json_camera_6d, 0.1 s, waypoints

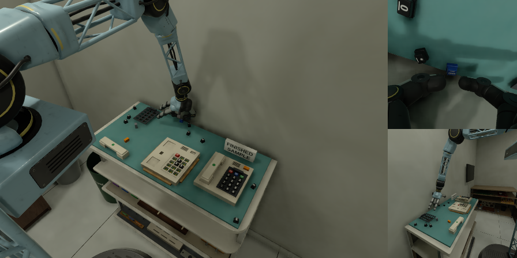R -72 -68 1325, -5 52 85, -99 -16 4, 18, tips 0 -22 158, 30 124 157, 0 20 160, -30 124 157. Base. Camera 896, 3 -74 -68
{"arm": {"position": [-0.072, -0.068, 1.325], "rotation": [-0.157, 0.839, -0.521, -0.987, -0.158, 0.043], "gripper": 0.018, "thumb": [0.000, -0.022, 0.158], "index": [0.030, 0.124, 0.157], "middle": [0.000, 0.020, 0.160], "ring": [-0.030, 0.124, 0.157]}, "base": [0.000, 0.000, 0.000]}

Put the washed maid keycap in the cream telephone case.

{"arm": {"position": [-0.073, -0.057, 1.336], "rotation": [-0.165, 0.841, -0.515, -0.985, -0.163, 0.049], "gripper": 0.018, "thumb": [0.000, -0.022, 0.158], "index": [0.030, 0.124, 0.157], "middle": [0.000, 0.019, 0.160], "ring": [-0.030, 0.124, 0.157]}, "base": [0.000, 0.000, 0.000]}
